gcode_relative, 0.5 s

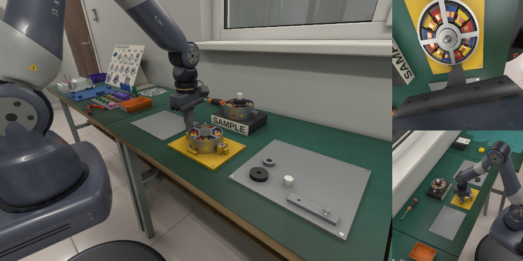R 451 66 55, 0 0 -100, -93 -37 0, 0. Base. Camera 174 -464 343, 44 78 -45, 85 -52 -6

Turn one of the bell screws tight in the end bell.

G91 G1 X-0.1 Y5.5 Z-4.0 A-0.1 B0.0 C-48.4 S0.3
